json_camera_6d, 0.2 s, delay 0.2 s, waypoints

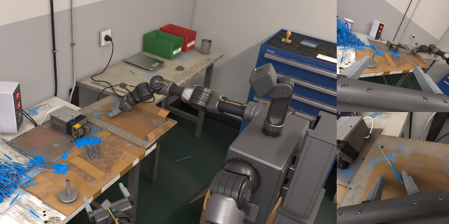R -285 0 1898, -81 48 35, 8 -51 86, 46. L -207 266 1205, -43 -44 79, 90 -31 32, 110. Camera 1019, 11 -85 -51
{"right": {"position": [-0.285, 0.000, 1.898], "rotation": [-0.586, -0.720, -0.372, 0.075, -0.506, 0.859], "gripper": 0.046}, "left": {"position": [-0.207, 0.266, 1.205], "rotation": [-0.100, -0.842, -0.530, 0.896, -0.308, 0.320], "gripper": 0.110}}

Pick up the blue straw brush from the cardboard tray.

{"right": {"position": [-0.287, 0.004, 1.900], "rotation": [-0.580, -0.720, -0.381, 0.069, -0.509, 0.858], "gripper": 0.046}, "left": {"position": [-0.207, 0.266, 1.205], "rotation": [-0.100, -0.842, -0.530, 0.896, -0.308, 0.320], "gripper": 0.110}}
